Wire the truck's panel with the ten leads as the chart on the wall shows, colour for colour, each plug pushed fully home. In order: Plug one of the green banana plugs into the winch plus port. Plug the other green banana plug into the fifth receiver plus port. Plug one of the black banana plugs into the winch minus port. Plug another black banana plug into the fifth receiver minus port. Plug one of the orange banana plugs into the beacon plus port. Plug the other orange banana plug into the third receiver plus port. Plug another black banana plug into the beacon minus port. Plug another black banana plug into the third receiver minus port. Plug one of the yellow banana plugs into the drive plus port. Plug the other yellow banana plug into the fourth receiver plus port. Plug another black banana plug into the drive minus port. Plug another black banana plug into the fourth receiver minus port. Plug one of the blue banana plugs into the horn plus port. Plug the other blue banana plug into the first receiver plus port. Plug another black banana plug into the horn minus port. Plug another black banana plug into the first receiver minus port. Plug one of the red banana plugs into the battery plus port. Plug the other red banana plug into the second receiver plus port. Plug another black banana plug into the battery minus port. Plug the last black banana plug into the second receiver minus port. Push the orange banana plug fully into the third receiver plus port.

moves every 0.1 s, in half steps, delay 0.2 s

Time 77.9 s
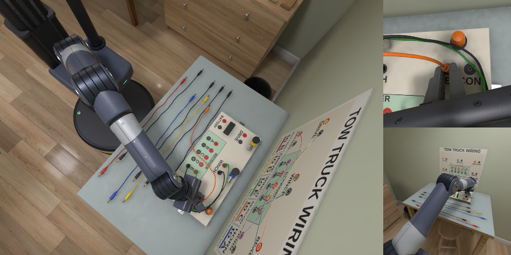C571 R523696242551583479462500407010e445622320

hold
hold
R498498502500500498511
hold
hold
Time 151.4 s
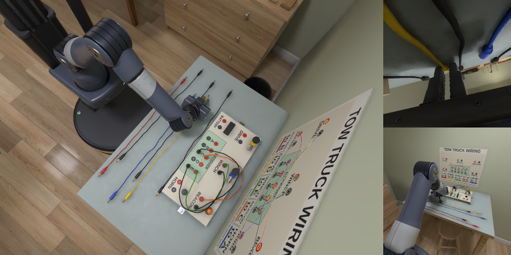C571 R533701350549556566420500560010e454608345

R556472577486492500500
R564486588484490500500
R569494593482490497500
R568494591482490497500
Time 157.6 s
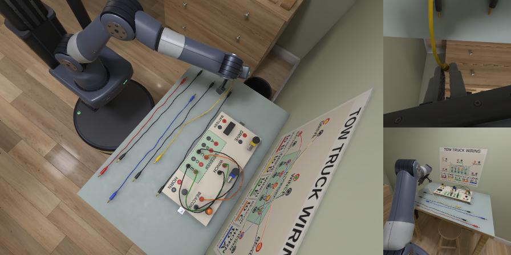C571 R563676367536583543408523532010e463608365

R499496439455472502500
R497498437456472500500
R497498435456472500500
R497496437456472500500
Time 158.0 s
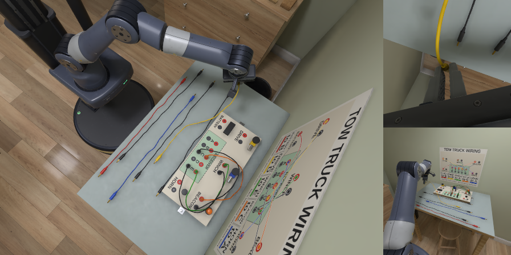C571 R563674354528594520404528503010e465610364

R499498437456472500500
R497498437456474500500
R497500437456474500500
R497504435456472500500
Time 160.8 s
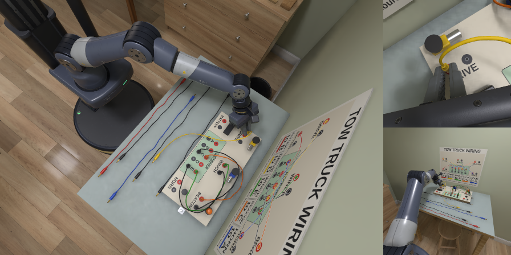C571 R572692306534583456421500439010e474624358

R498518502
R497516504502500502500
R497518504504500503500
R497518504
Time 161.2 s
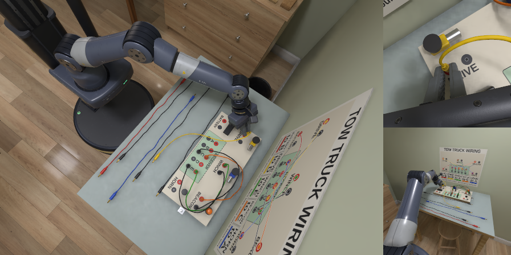C571 R572693306535582455421500439010e474624358

R495522503504500503500
R495524503506500503500
R495526503505500505500
R498520502
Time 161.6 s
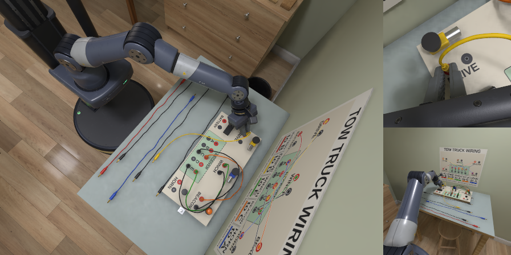C571 R572694306534583455421500439010e474625358

hold
R498510502
R498502502502500500500
R498496502
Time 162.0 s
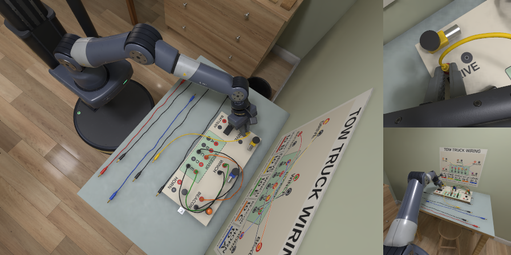C571 R572696306534583456420500439010e475626358

R498494502500500500500
R498492502
hold
hold
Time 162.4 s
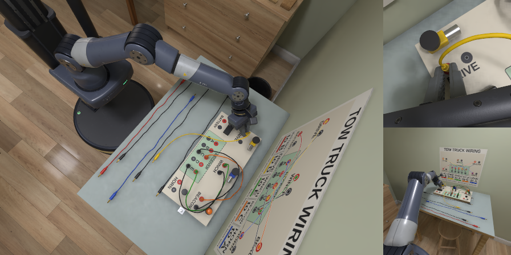C571 R572696306533583456420500440010e474626358

R498494502
R498496500500500500511
hold
hold
hold
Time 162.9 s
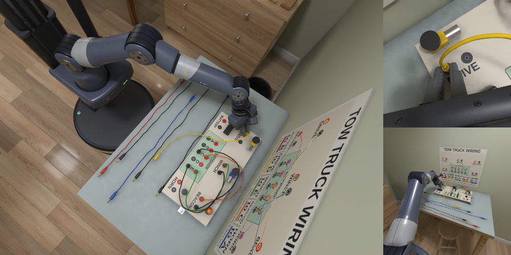C571 R572695306533583456420500440016e475626358

R496498501
R493486507
R488466512
R483446520498490512500
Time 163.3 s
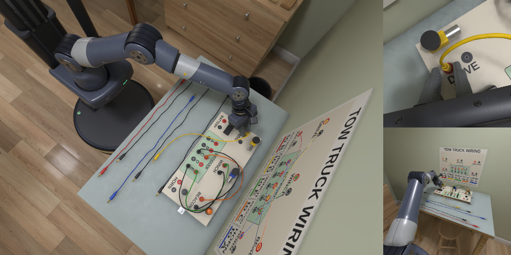C571 R572695307533584456420500440021e474626358

R478434525499480524500
R474426529499472534500
R470422528500468540500
R459430520500466544500
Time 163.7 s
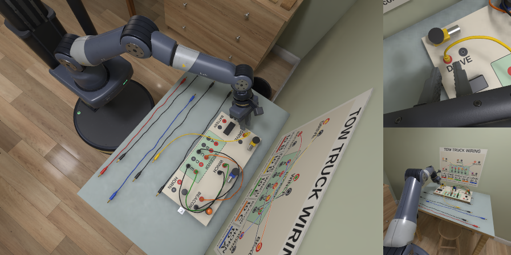C571 R568683312527587458428490432021e472621360

R446442510500464544507
R428454496500464544500
R414468479500466542500
R404484468500468540500
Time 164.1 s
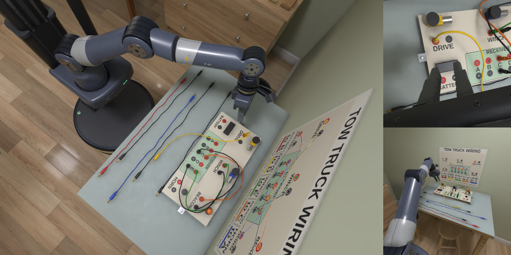C571 R559669315508592463455470416027e473622361

R401494461500472538500
R399498459499472536500
R397498457499472536500
R397498459499472536500
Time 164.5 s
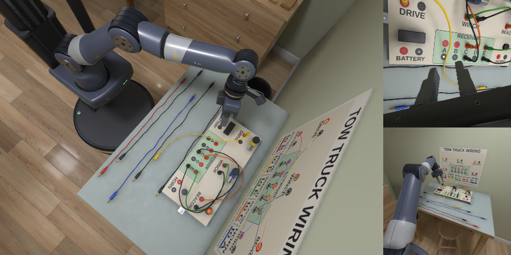C571 R539666308490592462486461409028e466614359

R401498457499472536500
R401498459499472536500
R399498459501472536500
R401498459499472536500
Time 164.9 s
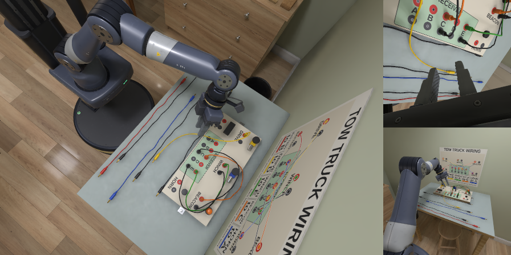C571 R517666299474587457517461410028e457604358

R401500457499472536500
R401504459499470538500
R404512462499468538500
R420532468498468540500
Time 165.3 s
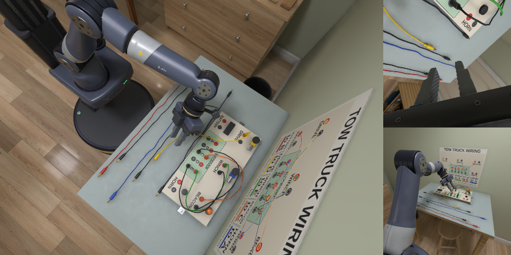C571 R496666290461578450546470417028e448597357

R439554475500468542500
R464574485500468540500
R486584496499472534500
R498580502499480524500
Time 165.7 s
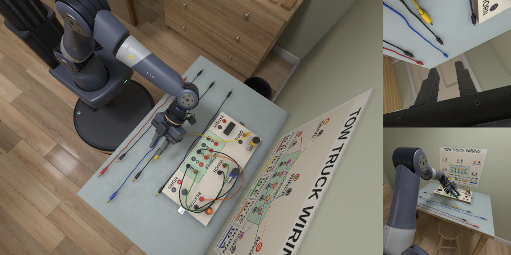C571 R480675284453564440572488431028e444595356

R500568500498488512500
R498550500499496504500
R498534502
R498516502500500500500
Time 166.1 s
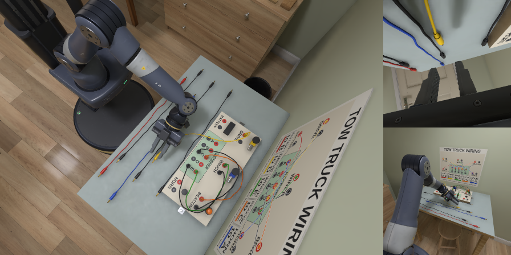C571 R479692283452556433581500442028e452602354

hold
hold
hold
R500508498500500498485
R500518498
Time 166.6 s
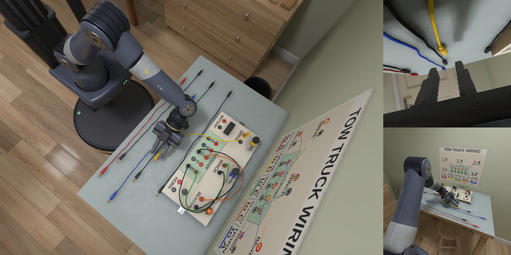C571 R479695284452556433581500442028e454604353

R498524498
R498526500
R498522502
R500514502
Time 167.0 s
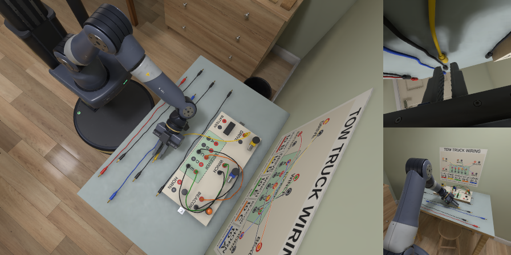C571 R480699283452556433581499442013e455606352

R498508500
R498504500
R498504500502500500487
hold
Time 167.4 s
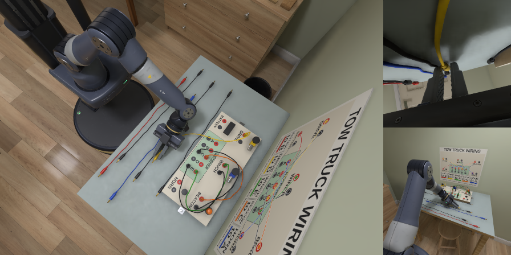C571 R480702283452556433581499442014e457607351

hold
hold
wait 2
R500482498
R502460498501500496500
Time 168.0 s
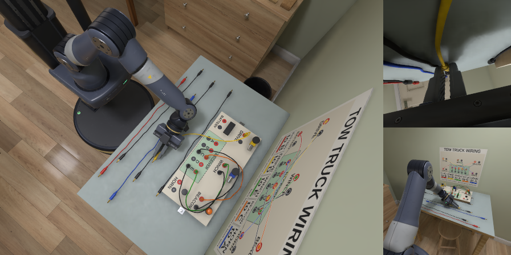C571 R479702284451556433581501442010e457608351

R512434498501506490500
R529418498503514482500
R543408498504518474500
R551402497504522470500
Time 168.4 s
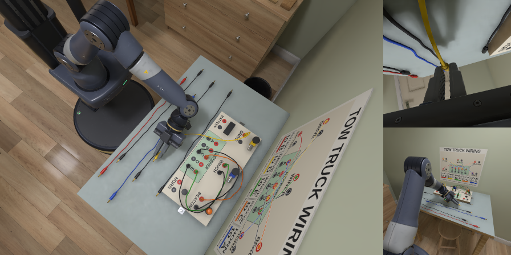C571 R482692283453559435579497439010e454604352

R553398496505524468500
R553400496505524468500
R553400496505522468500
R557400494505524466500
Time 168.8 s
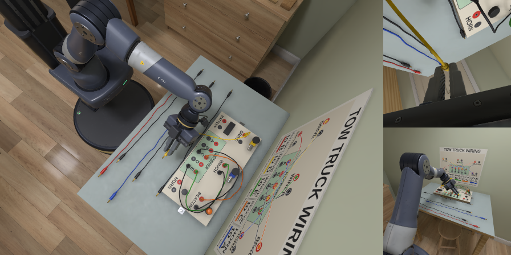C571 R493671282457572445565482426010e449600354

R562406493502526458500
R568416494497526451500
R576426493494526443500
R584434494493526436500
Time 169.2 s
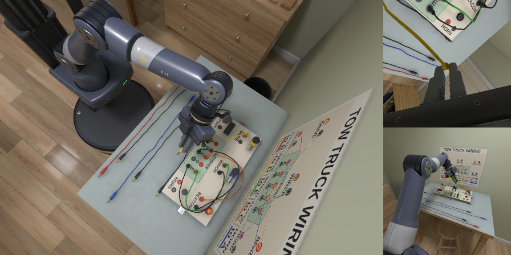C571 R507650281470584454543468416010e451602352

R586446492494526432500
R590454491494526430500
R592460491496524429500
R594462491496520427500
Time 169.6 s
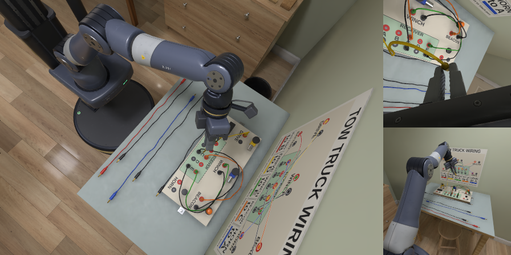C571 R525637280502588452506452412010e453604350

R594462491497518425500
R592464491498516427500
R586470492504516432500
R572480494507514438500
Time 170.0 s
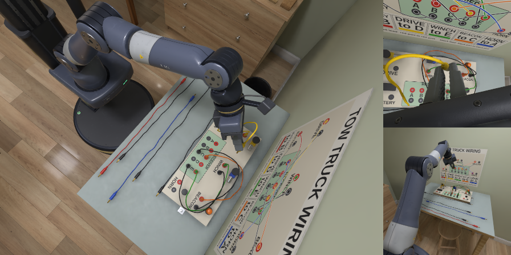C571 R546628278539575447468458415010e452603351

R530508500510512447500
R480534509510508457500
R435554515508506471500
R409570517506504485500
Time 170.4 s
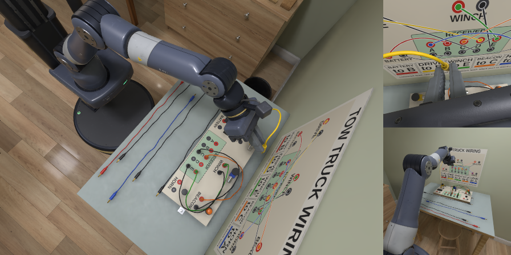C571 R557627277562557446446481418010e450601352

R400576518508502497500
R399576516515504508500
R403572516518504513500
R403574516520504513500
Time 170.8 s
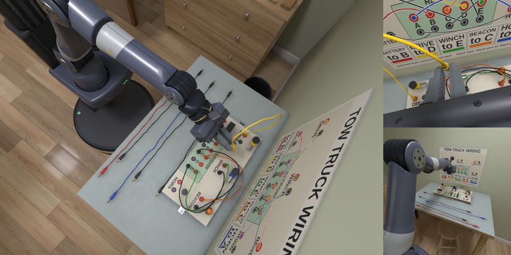C571 R538642281566554447442492419010e434590358

R407580515520504513500
R415586514518502515500
R440598508518502517500
R467610501518502519500
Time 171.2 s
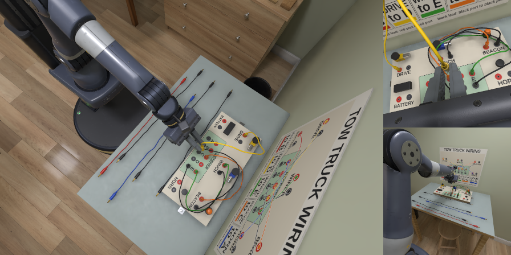C571 R518659284559567454440498420010e425585360

R495616493517502521500
R514606484515500520500
R534568473510500514500
R548530464
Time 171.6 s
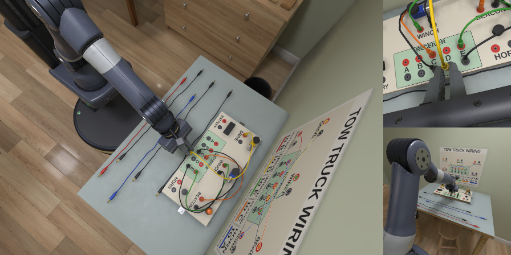C571 R513683284548580463439500421010e430589354

R543506466
R532502474
R516498488
hold
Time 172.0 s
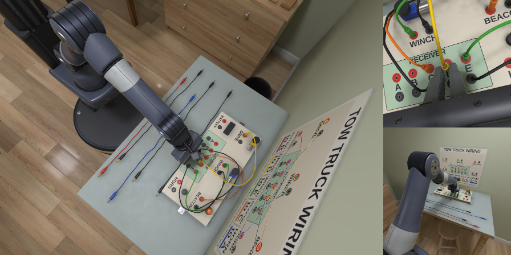C571 R522690276544583466439500421010e441598345

hold
hold
hold
hold
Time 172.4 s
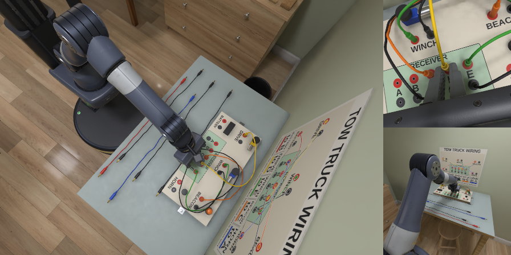C571 R523690275545583466439500421010e442600344

hold
hold
hold
R498500502
R497502504
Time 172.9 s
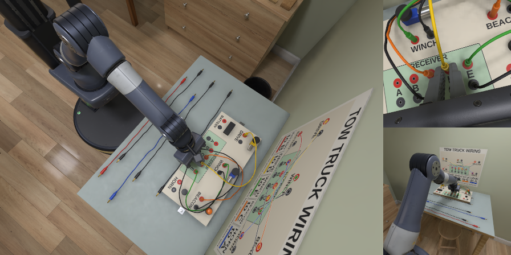C571 R523690275545583466439500421010e442599344

R500506502
R500506500
R498506500
R498504502
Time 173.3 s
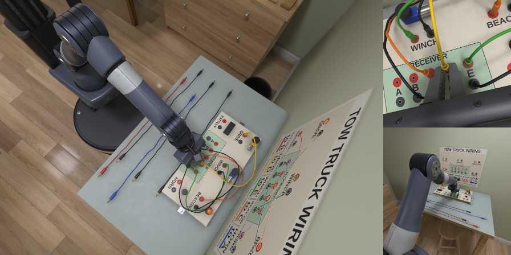C571 R523691276545583466439500421010e442600344

R498506502
R498508502
R498510502
R498510502
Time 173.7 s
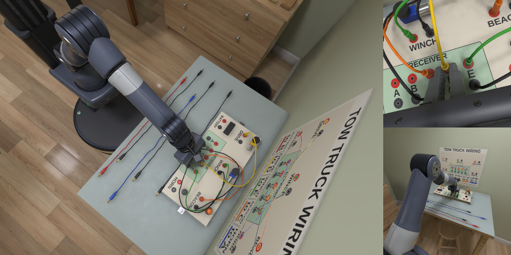C571 R524692276545582465439500421010e443600344

R498498500500500500500
hold
R498492502500500500500
hold
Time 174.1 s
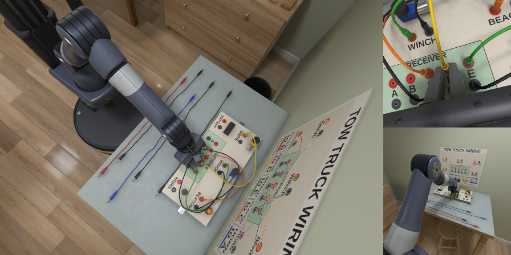C571 R524694276545582465439500421010e443600344

hold
hold
R498502502502500500500
R496508501
R496514501502500502500
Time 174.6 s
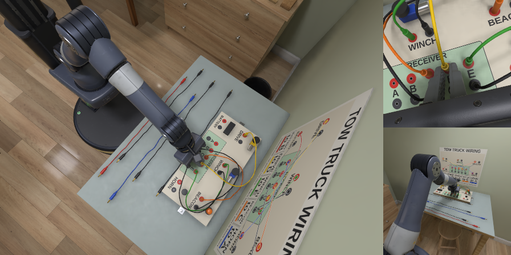C571 R524693276545582465439499421010e443600344

R495516503
R495518503503500505500
R495522503
R495526503
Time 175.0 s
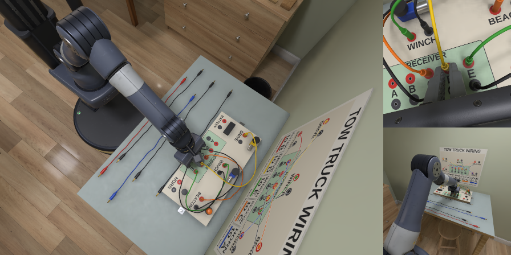C571 R524694276545582465439500421010e443601343

R495528503505500505500
hold
R495518503
R495510503502500502500
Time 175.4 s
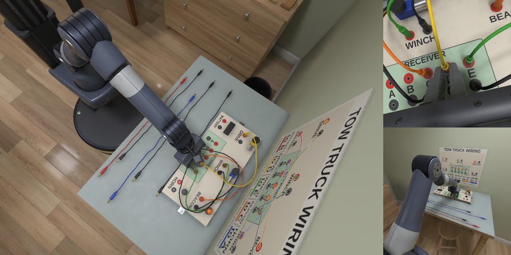C571 R524696276544583466439500421011e444601343

R496502501
R496496501502500502500
R498494502500500500500
R498492502
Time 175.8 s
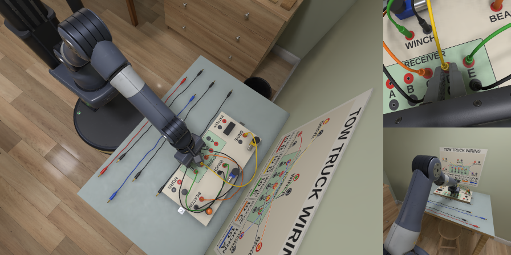C571 R524696276544583466439500421010e444601343

hold
hold
R498494502
R498496502500500500511
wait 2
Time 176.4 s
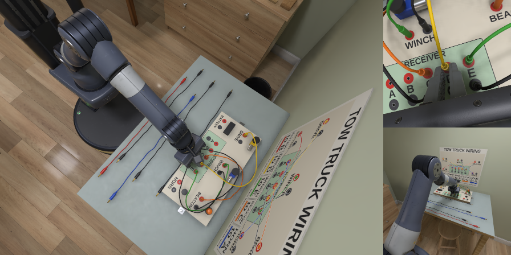C571 R523696276544583466439500421010e444601343

hold
R498498502
R491484505
R484466512502502500500
R475444517512510502500
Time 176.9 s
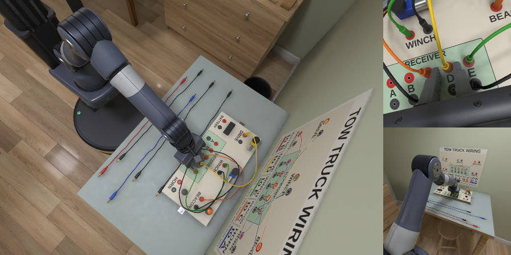C571 R523695276544583466439500421021e444601343

R471430522526520504500
R468418528536528505500
R471414534542532506500
R485424548544534506500
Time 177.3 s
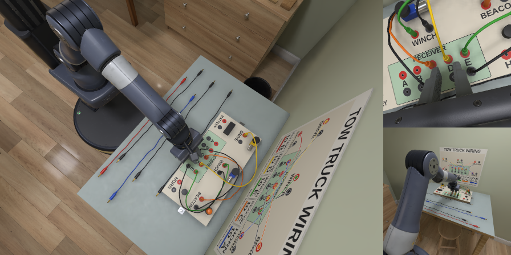C571 R519684279540587471433506426021e439596347

R505440563543534508507
R527460579541534508500
R544480587540532506500
R556492591538530505500
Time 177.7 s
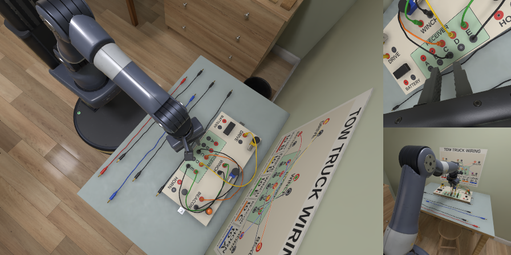C571 R516668290531594490417522450022e436594350

R558496591536526505500
R560498591534526505500
R559500593534526505500
R558500591534526505500
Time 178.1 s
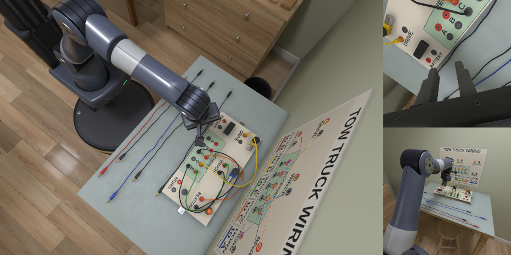C571 R528666309527596510407529477028e443597351

R558498589534526505500
R558498589534526503500
R560500591534526503500
R558502589534528503500
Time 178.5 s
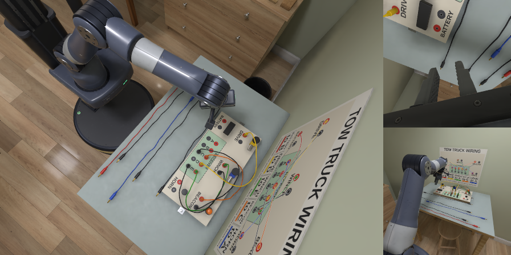C571 R541666329527592528404527504028e452602353

R558508587536530505500
R550528576540530506500
R539552562542532504500
R521574535538530503500
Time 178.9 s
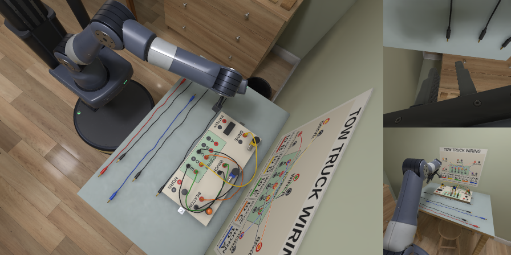C571 R554667348532584545407519530028e459607356

R506588513532528503500
R498584500522520501500
R496570499514510502500
R496550499506504501500
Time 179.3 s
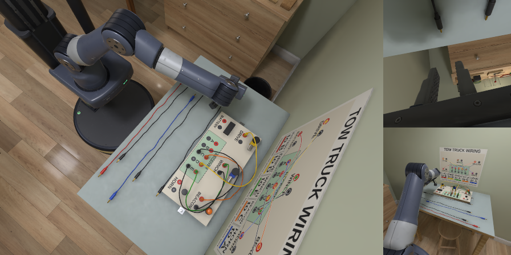C571 R561682357540570559416504553028e463612355

R498534498
R496514499
R498504500
hold
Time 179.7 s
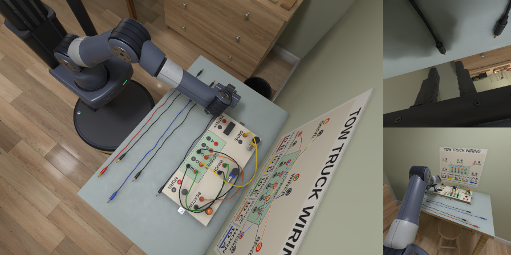C571 R560694357543567561418500558028e466617353

hold
R498508498500500500485
R499518496
R499526496498500500500
